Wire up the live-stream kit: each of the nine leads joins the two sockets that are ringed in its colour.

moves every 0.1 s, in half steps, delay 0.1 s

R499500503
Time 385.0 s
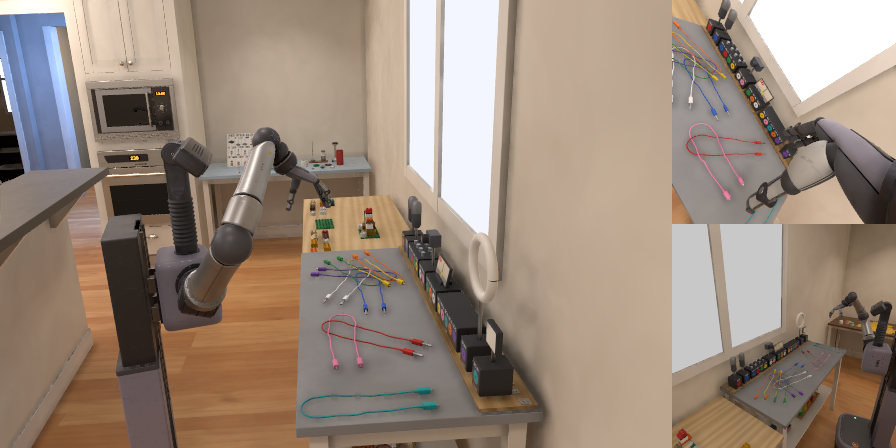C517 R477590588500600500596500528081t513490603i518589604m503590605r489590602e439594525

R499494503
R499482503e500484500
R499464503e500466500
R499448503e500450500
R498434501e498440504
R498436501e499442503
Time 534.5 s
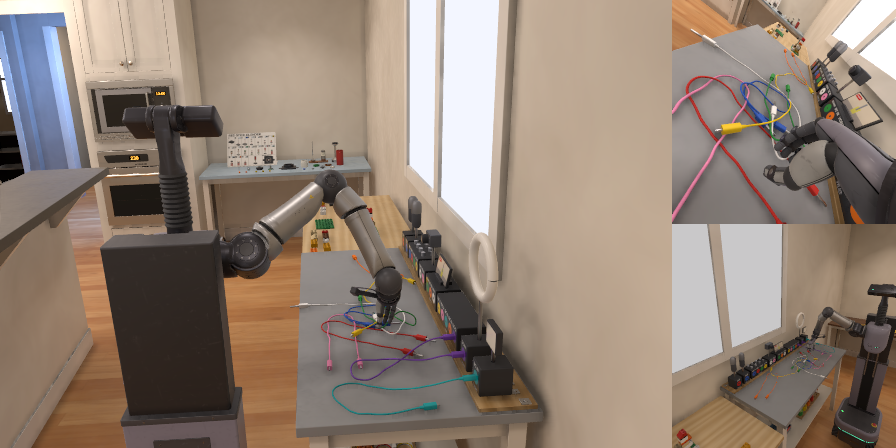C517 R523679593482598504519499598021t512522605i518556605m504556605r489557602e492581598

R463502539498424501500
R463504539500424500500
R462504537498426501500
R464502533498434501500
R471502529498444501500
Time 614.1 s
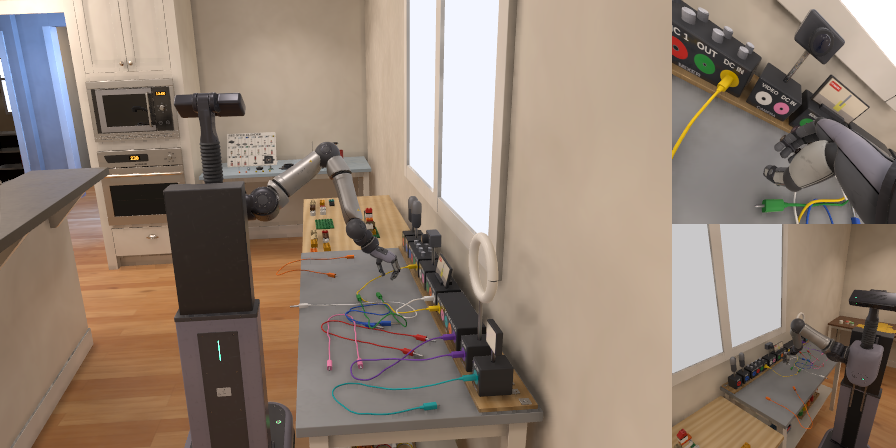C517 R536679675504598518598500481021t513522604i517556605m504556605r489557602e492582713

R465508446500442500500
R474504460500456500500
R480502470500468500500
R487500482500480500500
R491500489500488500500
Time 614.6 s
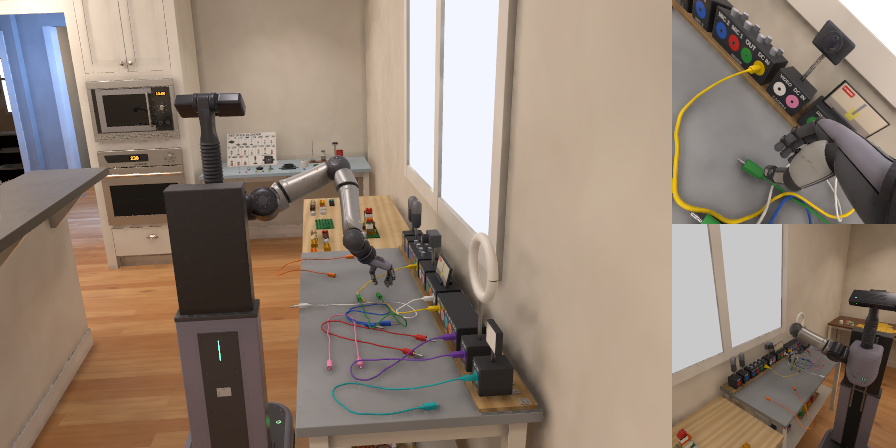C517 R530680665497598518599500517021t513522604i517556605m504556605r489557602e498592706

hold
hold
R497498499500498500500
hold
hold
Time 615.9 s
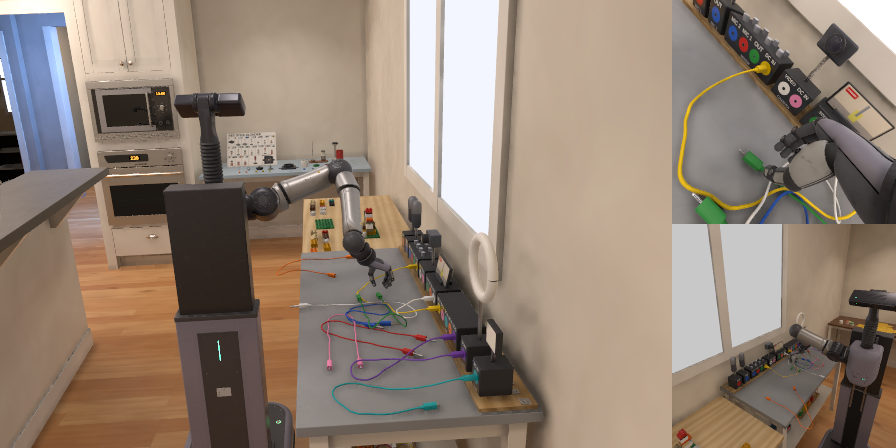C517 R529681664496598518598500521021t513522604i517556605m504556605r489557602e499593706

R498520515
R497540525499498498500
R496556528
R496554521502498499500e511534496
R498544513
R499532505
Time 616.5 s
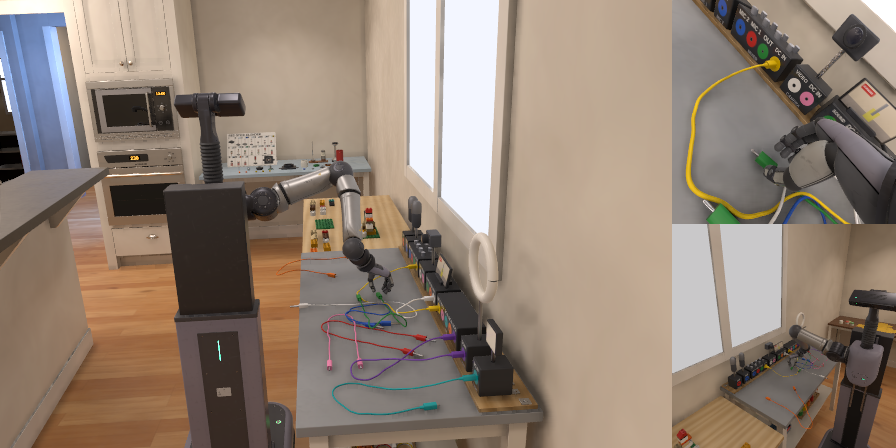C517 R529689668496598518598500522021t513522604i517556605m504556605r489557602e500597705

hold
hold
R498500501
Rm499500500
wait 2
R498500501t500505500i500494500m500495500r500494500
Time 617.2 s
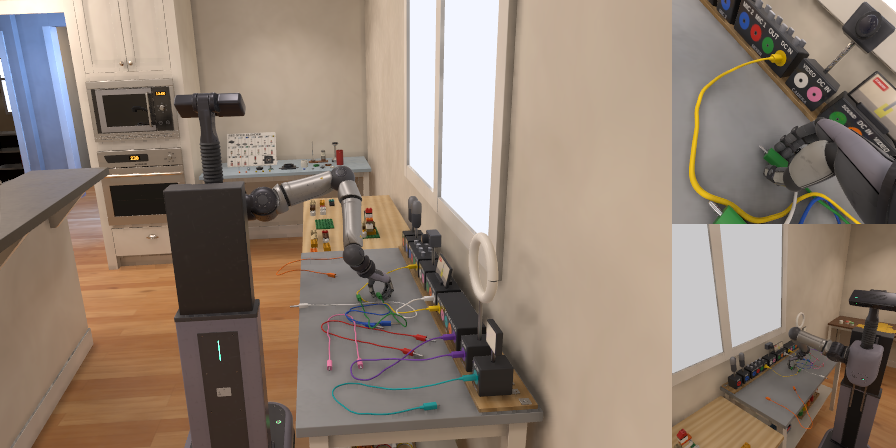C517 R529692669496598519597500522021t513522604i517556605m503556605r489557602e501599704

hold
Ri500494500m500495500r500494500
Rt500504500i500494500m500495500r500494500
R498498501t500499500i500499500m500495500r500494500
R497494499t500501500i500497499m501500500r500495500
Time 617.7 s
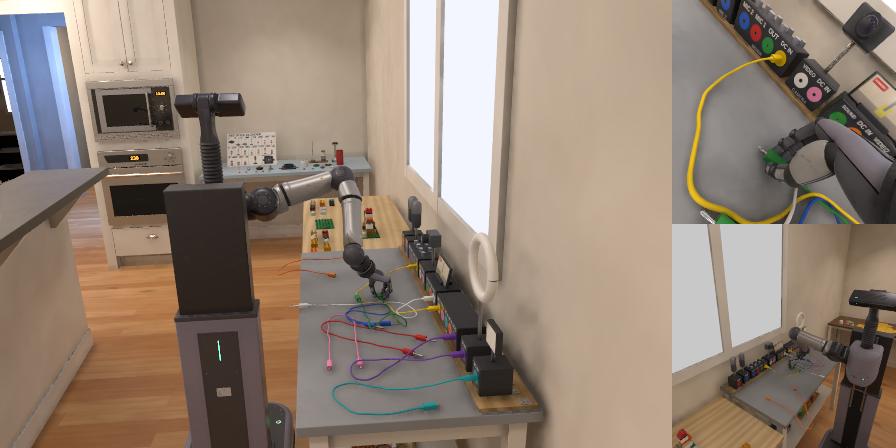C517 R529692669496598519597499522012t513526605i518550606m503550606r489547603e501598704

R497482499t501512496i500492497m500498499
R498464501t502523491i499487495m500496497
R500442500499504498500t503528487i499485493m500493496r501495498
R502430499499514498500t503526488i499484493r501494497
R507442496500532493500i500483493m501492497
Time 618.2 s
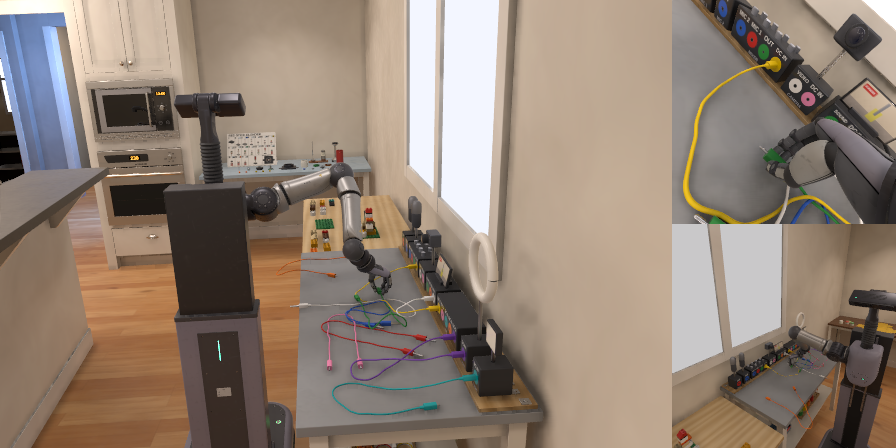C517 R529685668497598519598499520008t514529604i517549606m503549605r490544602e499594707

R512464493500552488500t502526488m501493497
R514484489501566486500i498482492m501493497r500497498
R516492488498570485500
R517494490497572483500t502529488i492485494m500492497e479468520
R517494490495572484500
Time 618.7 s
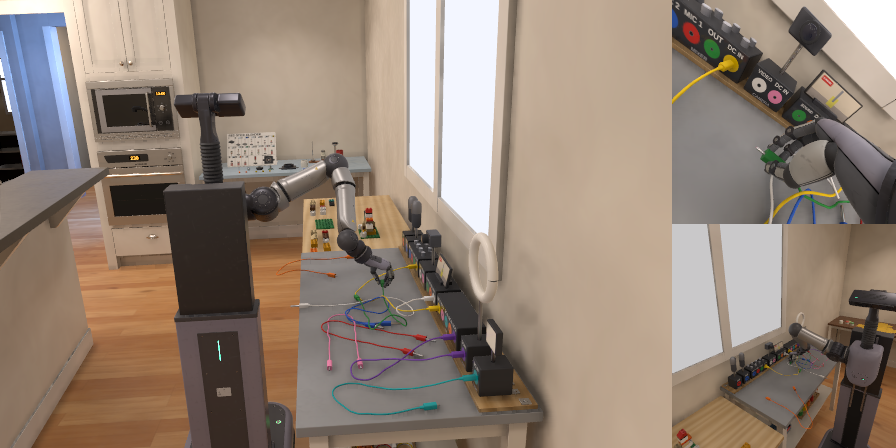C517 R534680666514598516597489477008t514527604i522547605m504548605r489545602e495587712

R517494490493574485500
R518494491492574486500t502527487i502480491r501499500
R518494491490574487500
R517494494488572488500
R519494493488572488500
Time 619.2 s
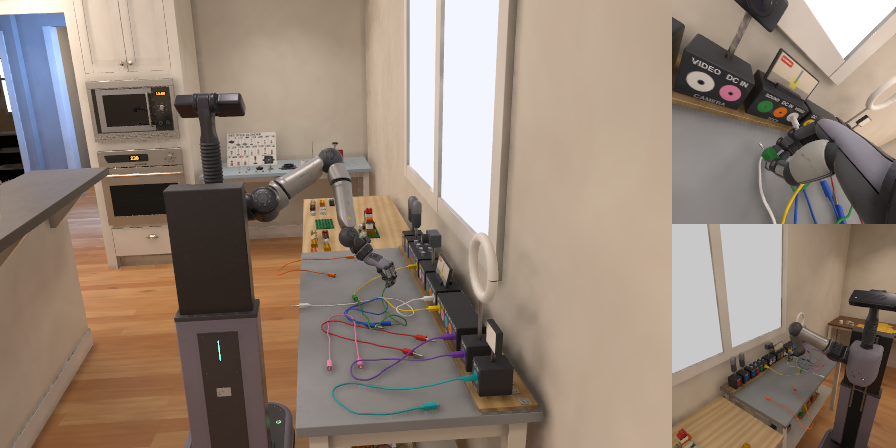C517 R538679663528596498570478433008t515529604i521548606m504549606r490542601e490586722

R519494493487574489500i495482492m500490495r500498499
R519494493488574491500
R520496495487572494500
R517500497488564496500t503528487r500499500
R514502496489556497500
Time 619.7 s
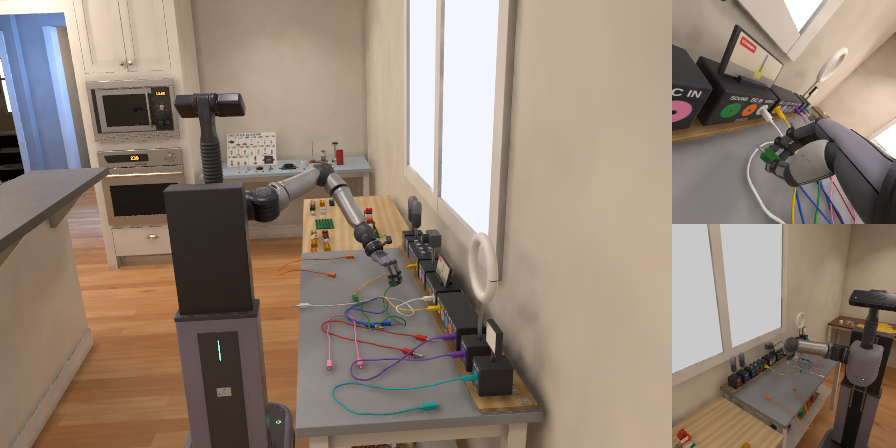C517 R543678661527593474527467410008t514528604i523547606m504550606r490541600e482609743

R509500495490544499500t505528487i493482492
R506498494492532498500
R504496495495520499500
R501496497497512499500t504529486
hold
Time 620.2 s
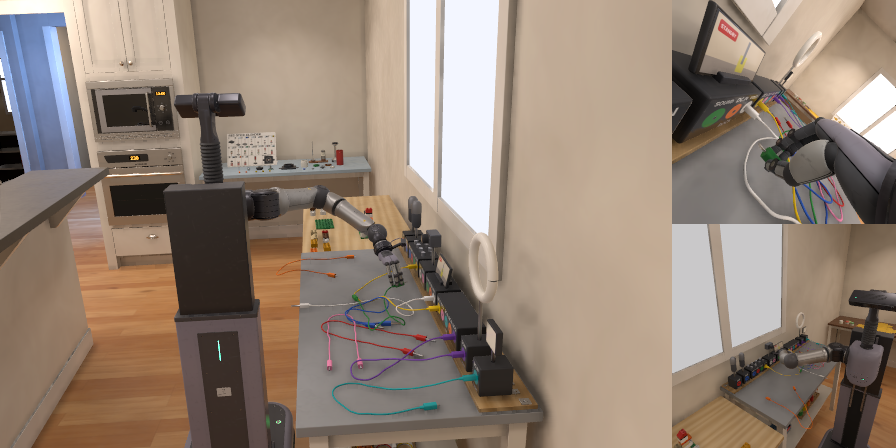C517 R545678660521591464506462408008t516528604i520548606m504549605r490540600e479625745

R499496498498504501500
hold
hold
hold
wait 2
R514504501500498500500t505529486i496480491
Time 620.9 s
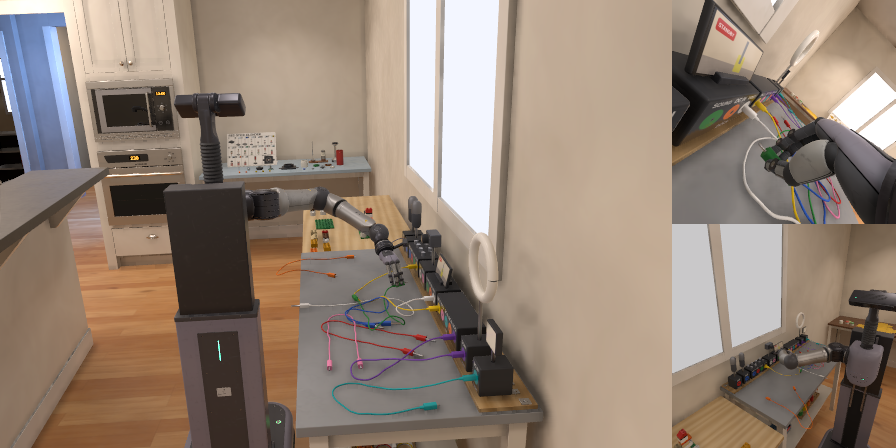C517 R545678660520591463504462408008t516528604i520548606m504549606r490540600e479626745

R533510501499494503500
R554518500500492504500
R563520500501492506500
R558516500500494504500i496479490m500492496r500499500
R549508501499494503500
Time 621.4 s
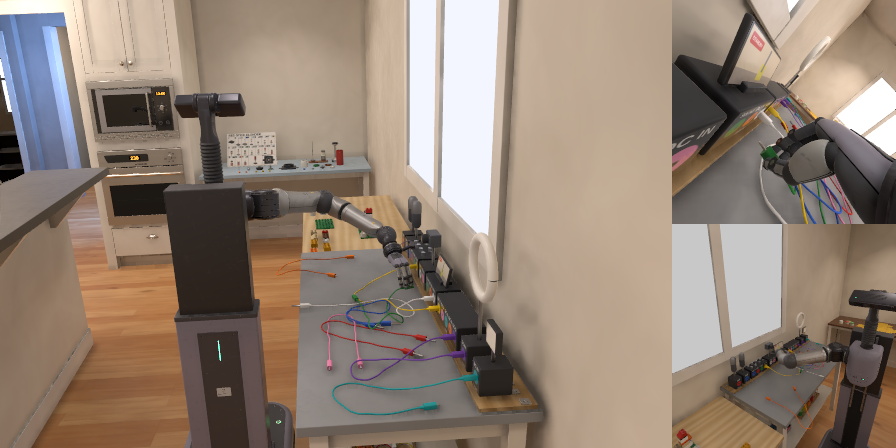C517 R555681660519592464509462408007t518529604i520549607m504547605r490540601e484629739

R533502501
R523500503
hold
R504498500
hold
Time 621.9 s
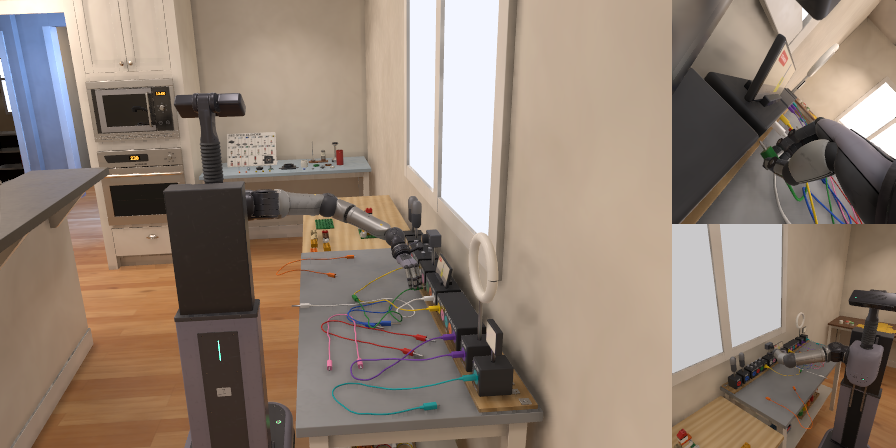C517 R560682660519591464511462408007t518529604i519549606m503547605r490540601e487630736

hold
hold
R498498501t501529486i497479490m501494497
R499498503
R501498502
R505498501
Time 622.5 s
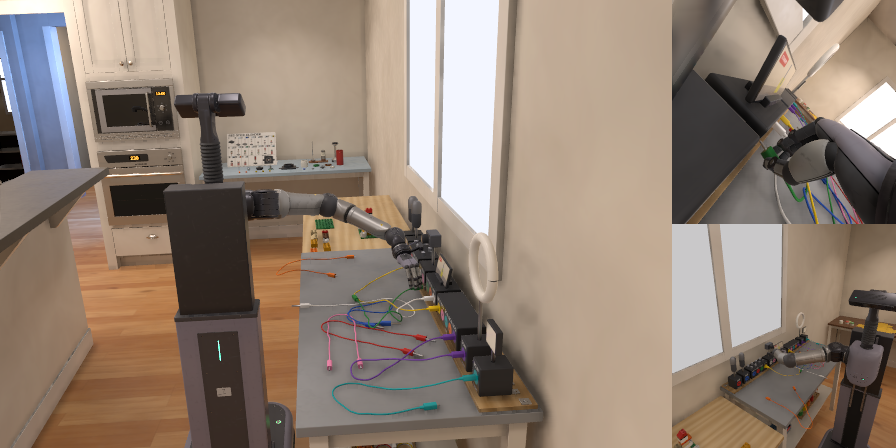C517 R561682660519591464511462408007t518529604i518549606m504547605r490540601e487630736

R510498501
R513498502
R515498502
R518498503502500499500t501528487i498480491m500494498
R522500505
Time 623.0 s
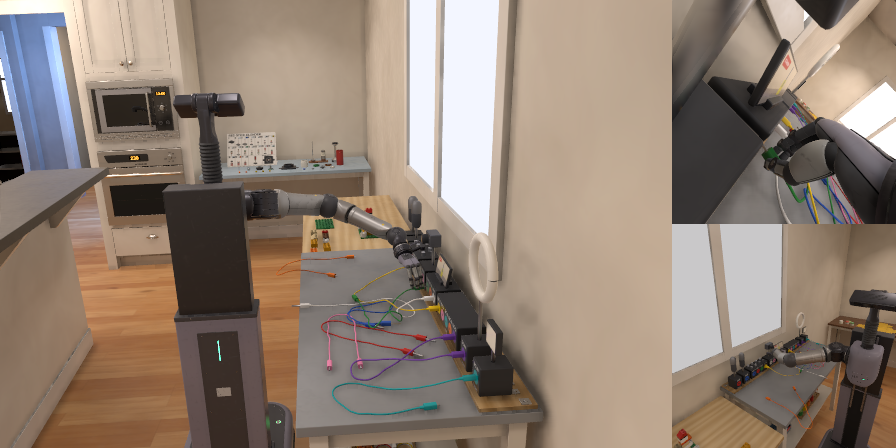C517 R562682660518592464510462408007t516529604i518549606m504548605r490540601e488631734

R524500509
R527502510t503527487i497481491m500491495r500499500
R528502511
R528502511
R524500509i499485493r502491496
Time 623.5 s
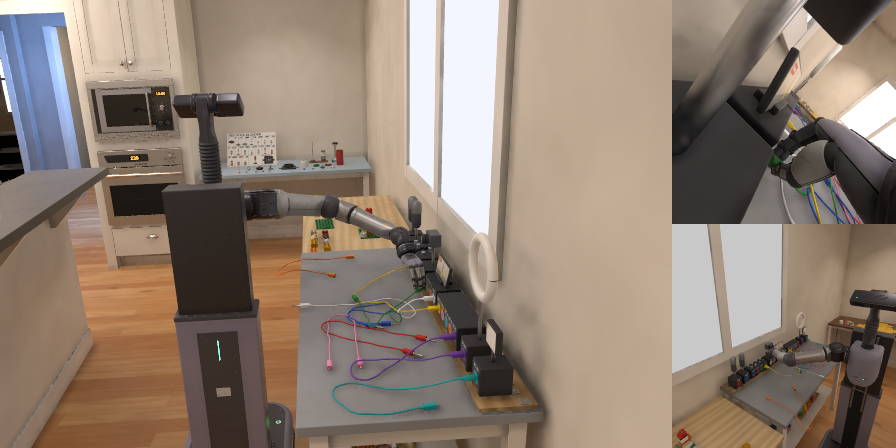C517 R565682661518592465511463408001t505533602i516543604m504549606r489544603e489631732

R520500507t510524490i500486494r501494497
R511498503t507515493i501492497m500493497
R515498505
R516500504t507515492i501492496m500492497
Rt508516492i501492496
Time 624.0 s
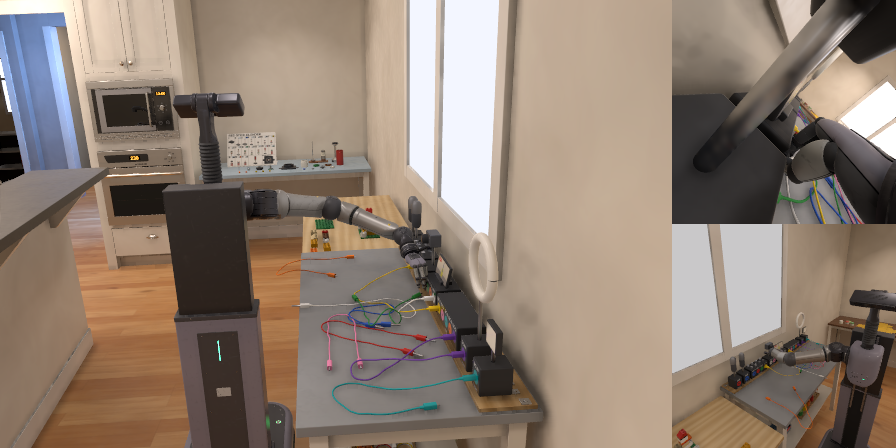C517 R567682662518592465510463408000t508540600i515537602m504547605r490538600e491632730

R503502501500500500500
R503502501m500492496
Ri500492496m500491496
Rt506515492i500493497m500492496
Rt505515492
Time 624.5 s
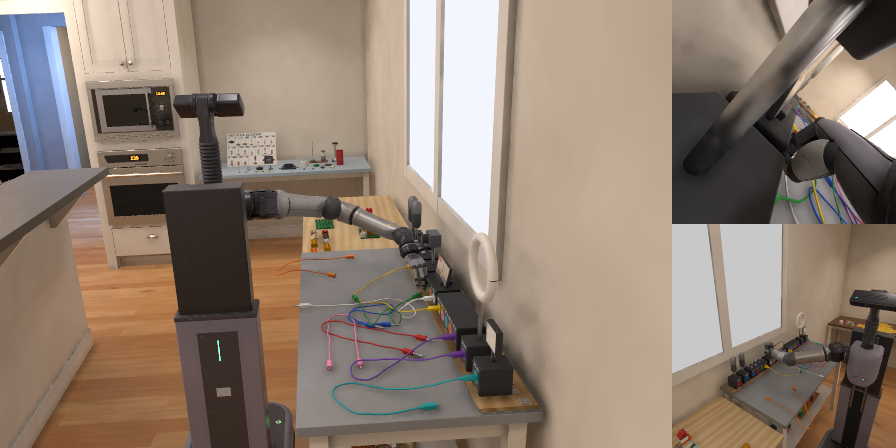C517 R567682661518592465509463408000t509542600i516536602m504547605r490538600e490632730

Rt506514492i502493497
R504500502t505506496i503499499m499496498r500505501
Rt504492502i503509503m499505500r500509501
Rt503481503i503519504m499510500r499517502
Rt502481504i503521505m500510501r500513501
R505498501t502485503i503525505r500509501
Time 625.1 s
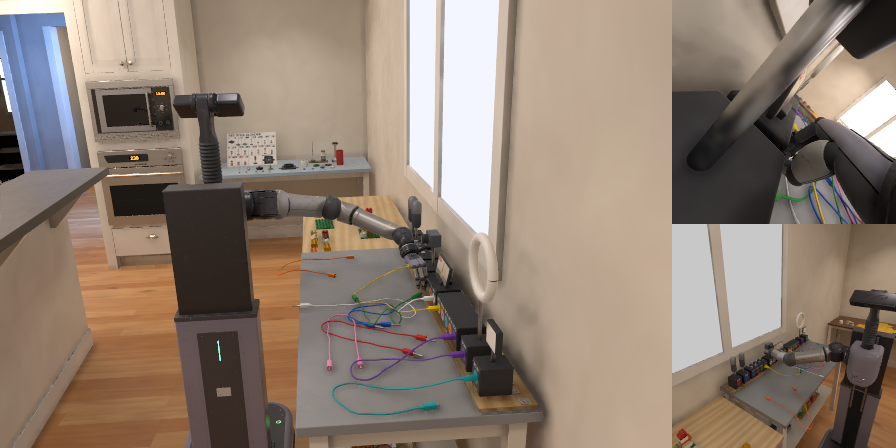C517 R567683662518592465509463408002t509532601i517539602m503553605r489551602e490632731

R502498496t501494501i502525503m500502500
R481496492t501498500i502526502
R459492490502496499500i501526502
R435488493513482499500t501500501i501518501
R420478495524468497500i500498501
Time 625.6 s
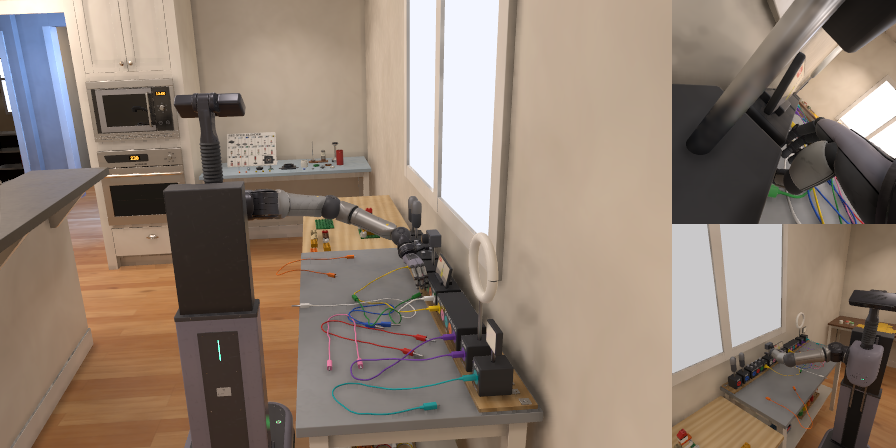C517 R564683662519592466511464408028t511522603i519567605m503557606r489557603e488628736

R434476495528464497500i500489501
R462484495524466497500t501501501i499487500m501499500
R487492494522470498500t501501500i499492499
R500496496522472501500
R503496498522472501500
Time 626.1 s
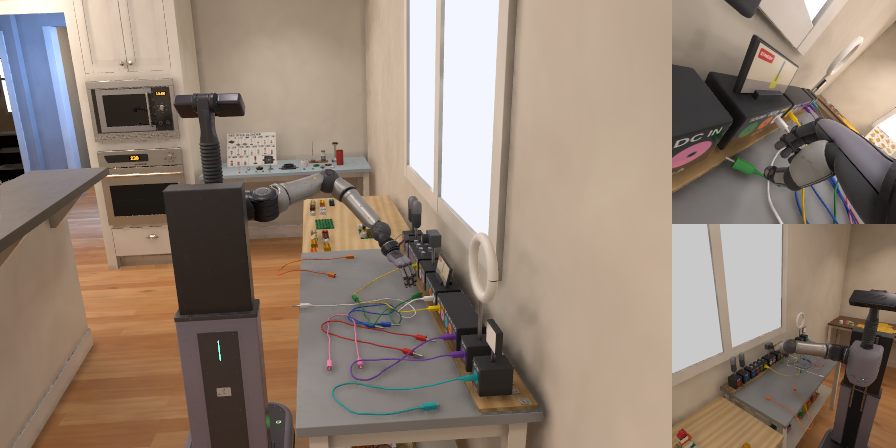C517 R555679662526596488533480408021t512523604i518557606m504556606r489557603e490599730

R503496498523472503500
R504498500523472503500
R504500500521474504500
R503500501518478503500
R503500501514484503500
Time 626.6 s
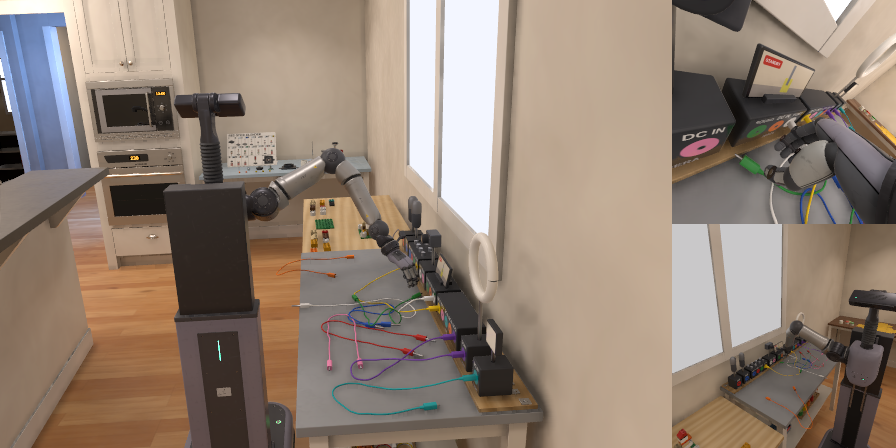C517 R556679662524597508551494414021t512523604i518556605m504556606r489557603e493581705

R501498502510490501500
hold
hold
hold
hold
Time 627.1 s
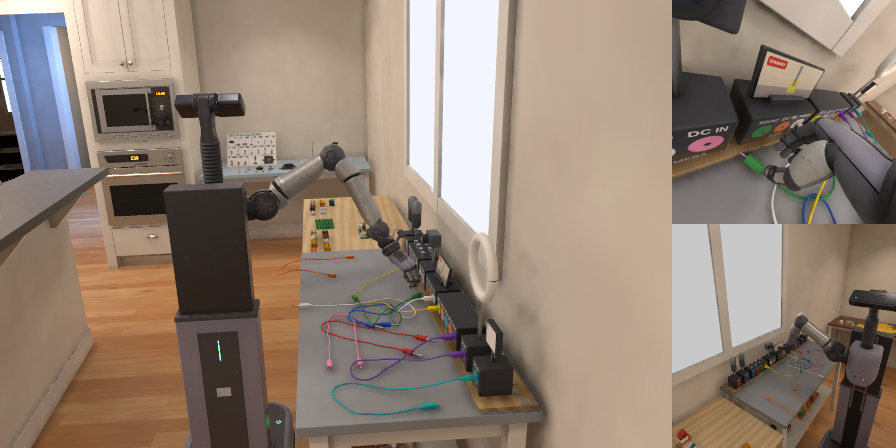C517 R556679662522596515556500417021t512523604i518556605m504556606r489557603e493579699

R498498501
hold
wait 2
R509522507498502501500
R518546510
R521562511499502503500
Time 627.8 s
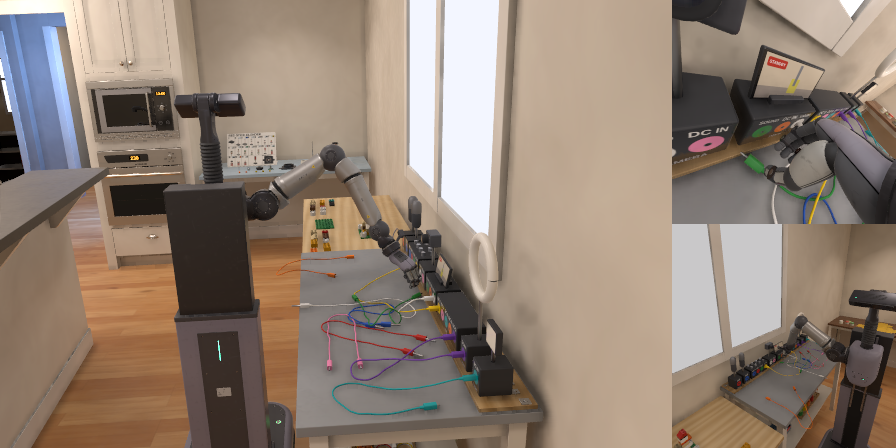C517 R557681662522596514556500417021t512523604i518556605m504556606r489557603e495582701

R515560510499500503500
R506548506
R501532502
R498518501
hold
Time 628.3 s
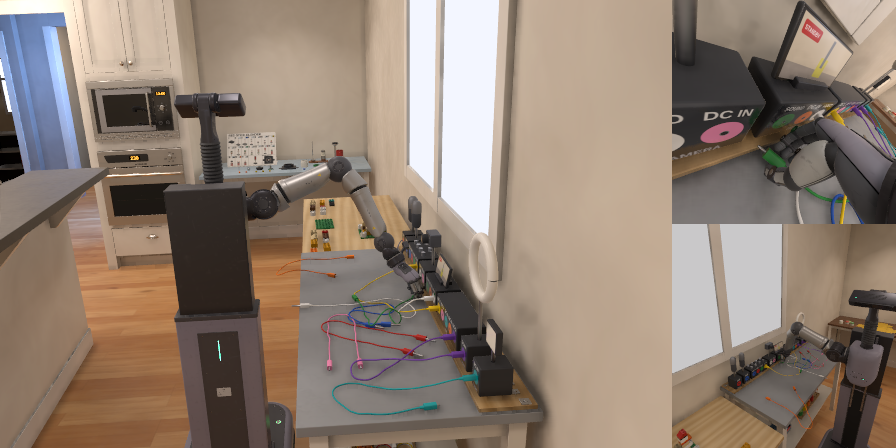C517 R560691663521597514555500417021t512523604i518556605m504556606r489557603e499591702

hold
hold
R498500501t500503500i500496500m500495500r500495500
Ri500495500m500494500r500494500
Rt500504500i500495500m500494499r500494500
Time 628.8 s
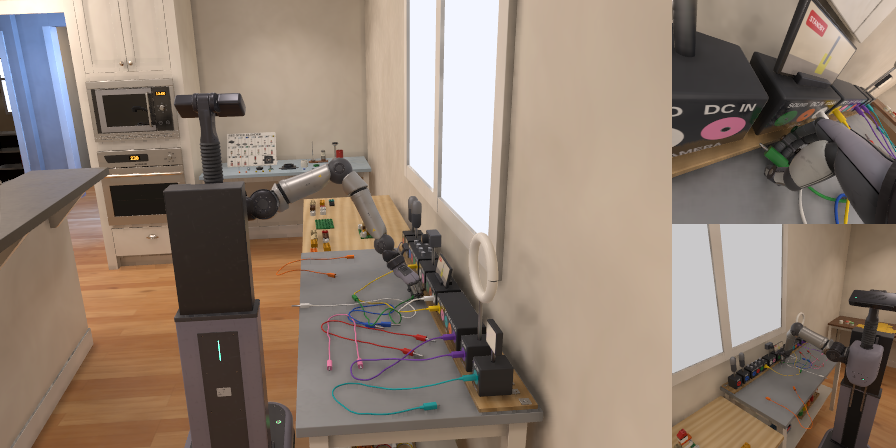C517 R560692663521597514555500417017t512524604i518554605m504554606r489554603e499591702

R498498501t500504500i500495500m500494499r500494500
Rt500499500m500499500r500494500
R498494501t501510497i500495498m500497499r500496500
R498482501t503521492i499490496m500495497r500499500
R498464501t504529488i499487494m500492496r500499499
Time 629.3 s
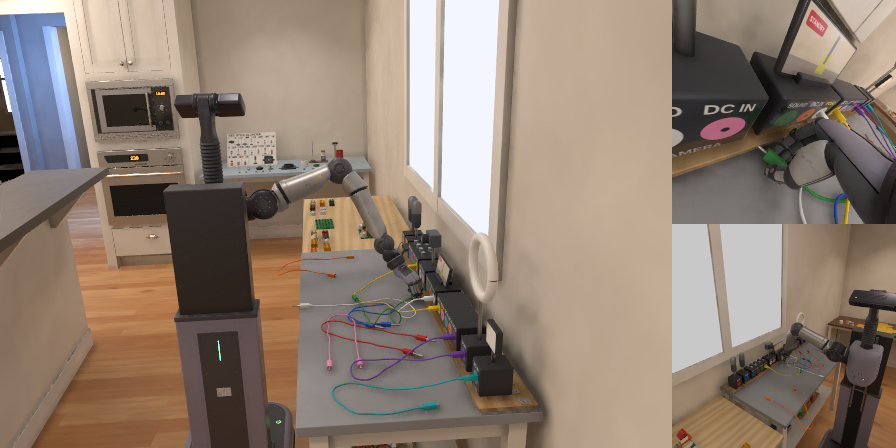C517 R560692663521597514555500417012t512525604i518550605m504550606r489546603e499590702

R494442501496504498500t503523491i499488495m500493497
R488430500493510497500t502516494i500489496m500494497
R479442501487520494500t501516494
R471462499481528492500
R466482497477534493500
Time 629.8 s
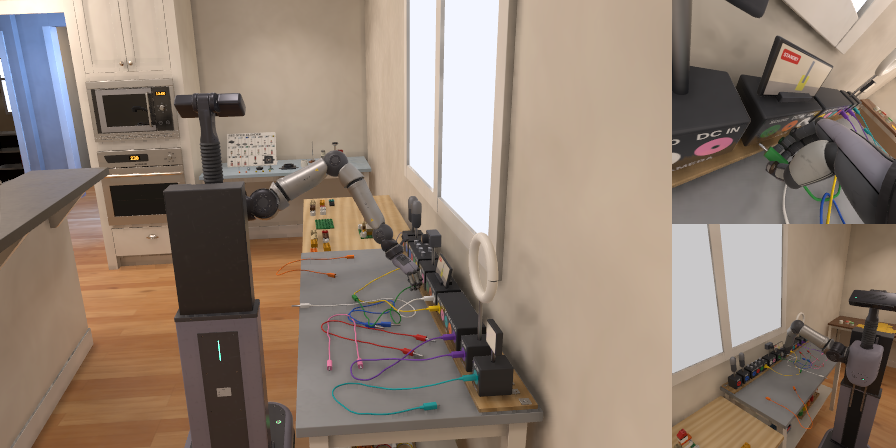C517 R558681663524597508549495413011t513528604i518551605m503550605r489546602e494586713

R463490497475536494500
R463494497474538495500r500498499
R461494493472538496500e452630618
R461494493471538499500
R462494490471538499500
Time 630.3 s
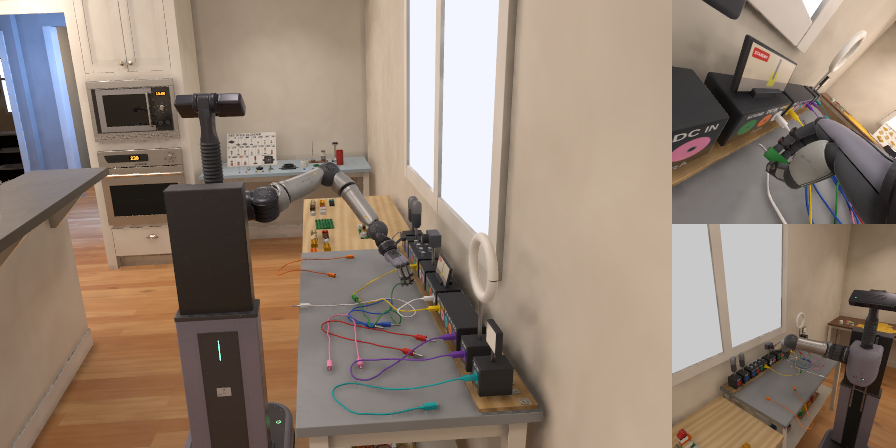C517 R551679662527595484525477406011t513528604i518551605m503550605r489546602e486608739

R467494492475534501500
R474496492479526501500
R484496496487518501500
R489496497491512501500
hold
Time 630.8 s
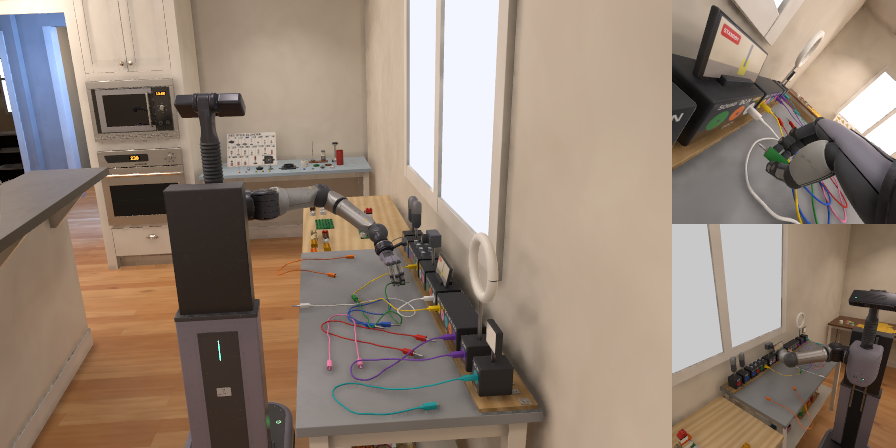C517 R546678660522591465506463407011t513528604i518551605m503550605r489546602e480625745

R496496500
hold
hold
hold
R514506501499498498500
R532514499500494496500
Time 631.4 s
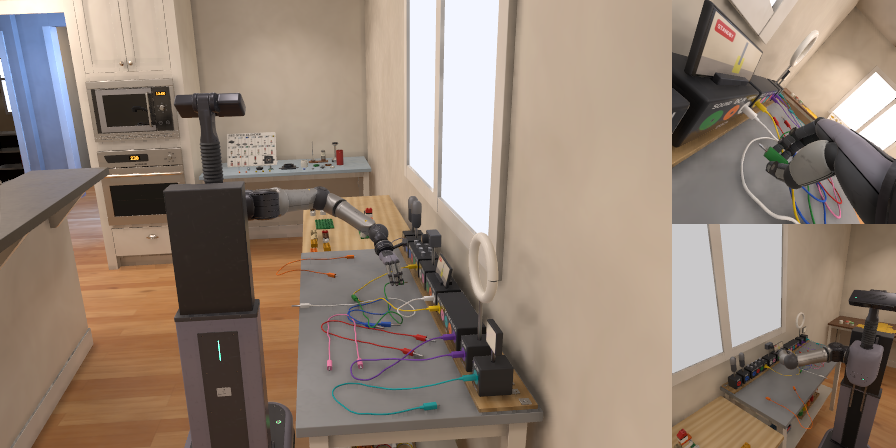C517 R545678660521591463504462408011t513528604i518551605m503550605r489546602e479625745

R551522500499492494500
R563524500500490493500t500516494i499488495
R558518500501492495500
R549510501t502519494i499488496m501493498
R533504501
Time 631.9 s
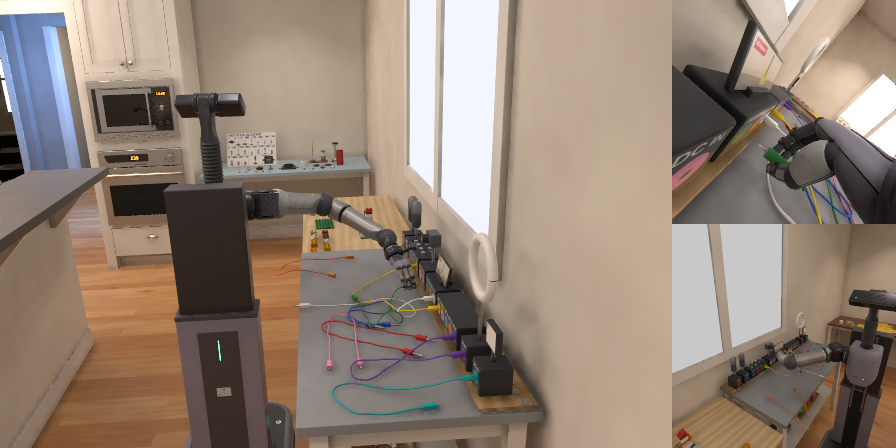C517 R557683660526590465508461408011t512527604i518550605m503550605r489546602e484631739

R523500500
R512498500
Rt502520493i499487496m500492497
hold
hold
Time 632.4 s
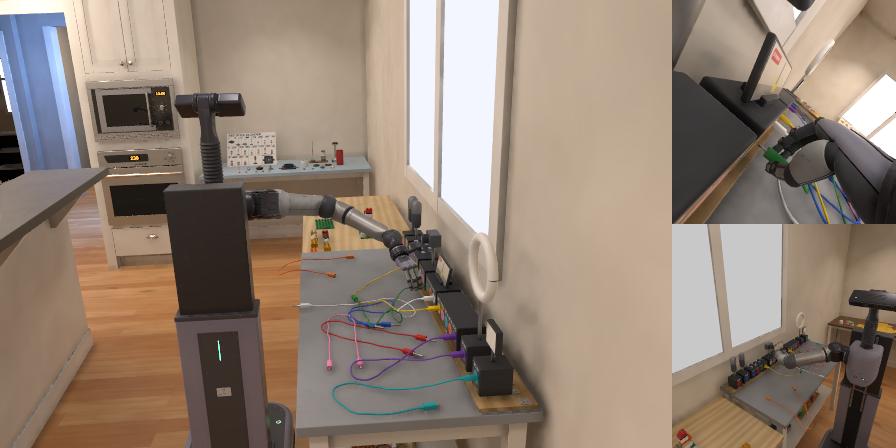C517 R560683660526590465508462408010t513528604i518551606m503550606r489546602e485631737

R498498501
Rt502521492i499486495m500491496
R499498503500498500500
R502498503
R505498501
R510498501500498500500
R512498500
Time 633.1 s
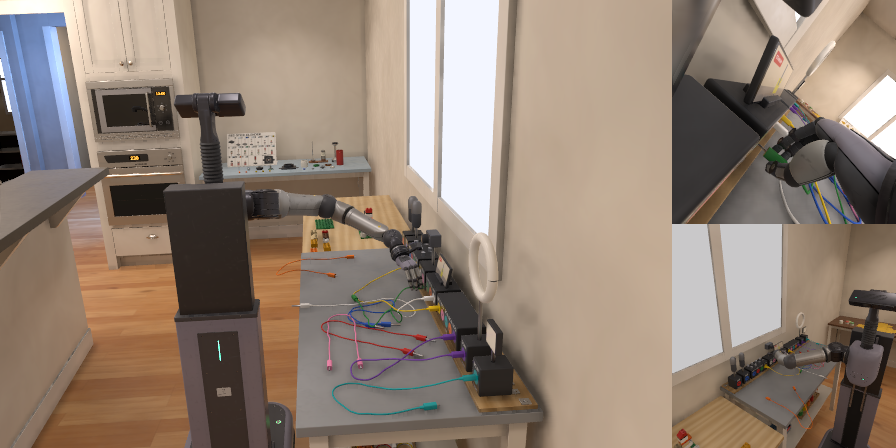C517 R561683660527590465509462408010t513527604i519551606m502550606r489545602e486631737

R513500502
R514500503t502523491i498484494m501491496r501498500
R515500505t502526489i498483493m501490496
R515500505t503528487i498481492m502489495r501498499
R516500507r500497499
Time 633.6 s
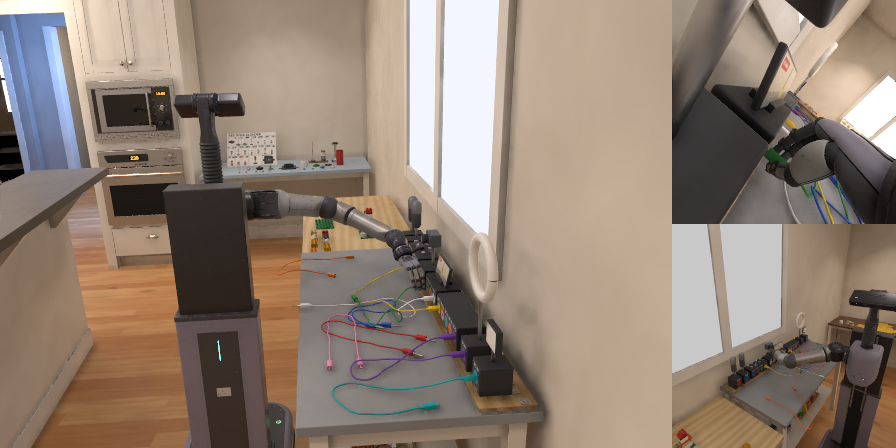C517 R564683661527590465509462408010t512528604i516551606m503549606r490545602e487632735

R517500506m501489495
R519502508r500498499
R521502508
R521502508i504480492r501497499
R522502510
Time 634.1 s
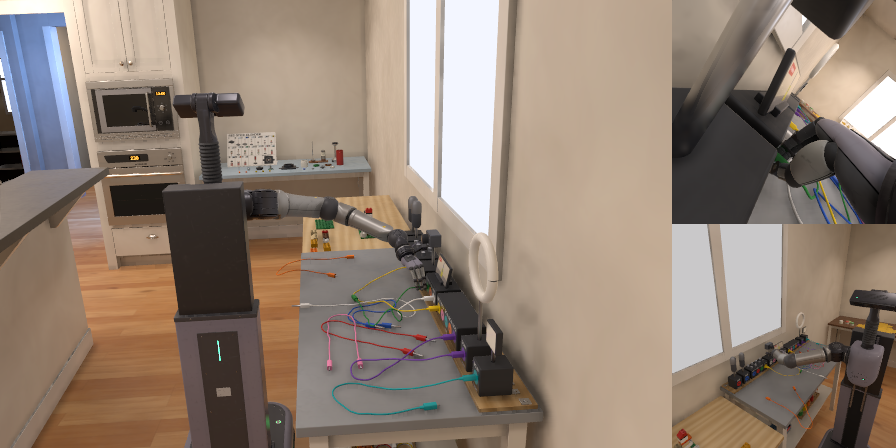C517 R566683661526590465509462408009t510529604i513551606m502550607r489545602e488633733

R525502511i504481492
R529504513
R533504513
R505504501500500500500
hold
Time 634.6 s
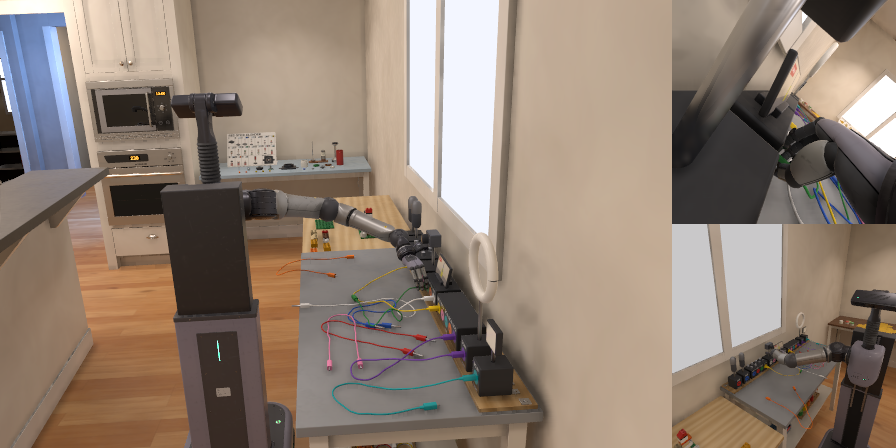C517 R566683660525590465507462408009t510528604i519551606m502550607r490546603e489634732

hold
hold
hold
hold
R502502503
R494502501
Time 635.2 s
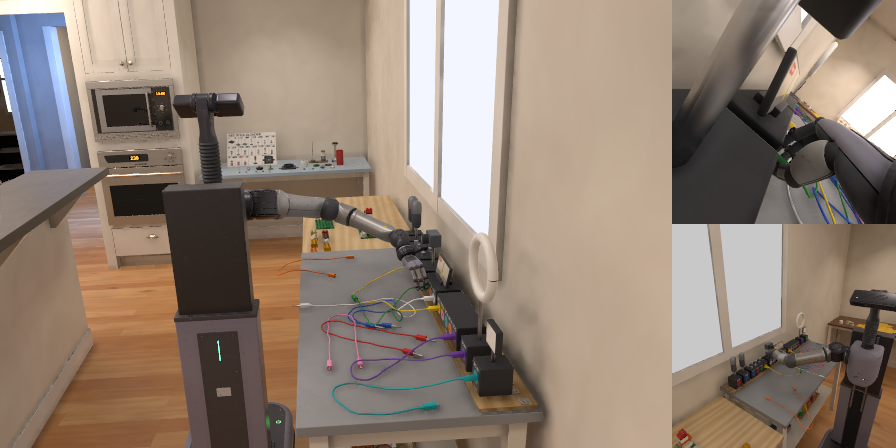C517 R566683660525590464507462408009t511528604i520550606m503549607r490545602e489633732

R493500500
R493500500
hold
R496500500
hold
hold
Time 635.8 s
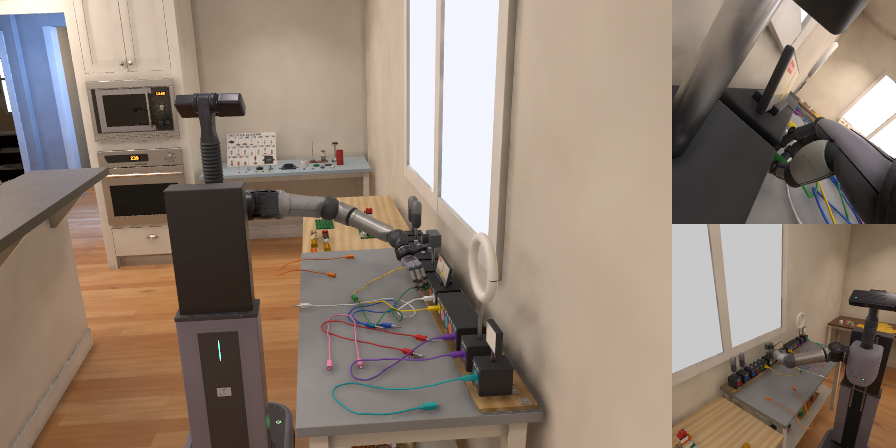C517 R565683660526590465508462408009t513528604i522551606m503549607r490545602e488632734

R497500499t503526489i495483493m501490495
R497502499t501514495i496491496m501497497r500503499
Rt500500499i498501499m501504498r500508500
R495500499t500494501i499505500m500507499r500512501
Rt500494500i499504499m500506499r500509500
R494494501499498498500t500494500m500504500
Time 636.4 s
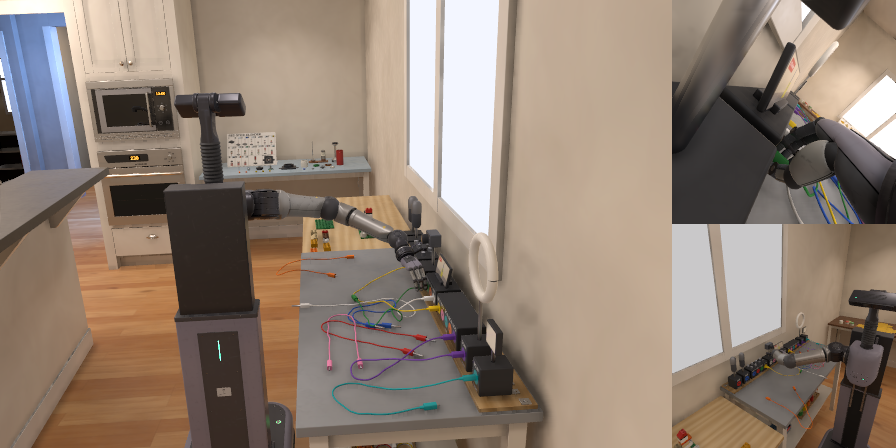C517 R565683660525590465508462408019t512524604i518555605m503555605r490555603e488633734

R480484505493492492500t500498500i500501500m500501500
R460474508491488485500
R425458503503492486500t500501500
R397448487519504493500
R386452459534524505500
